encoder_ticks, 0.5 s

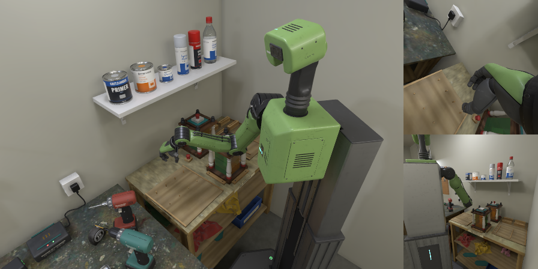R joints 7 28 115 -98 27, 465 -363 239, -14 -20 -97, 87 -49 -3, 43, tips 15 18 124, 23 76 125, 6 77 125, -10 40 66. Torso joints 827. Base. Camera 364 596 1067, -5 -81 -58, -99 10 -5
2133,2371,3360,939,2357,43,15,18,124,23,76,125,6,77,125,-10,40,66,827,0,0,2048

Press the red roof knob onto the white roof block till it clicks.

2171,2422,3073,1040,2605,40,15,19,125,23,75,126,6,75,125,-10,40,66,827,0,0,2048
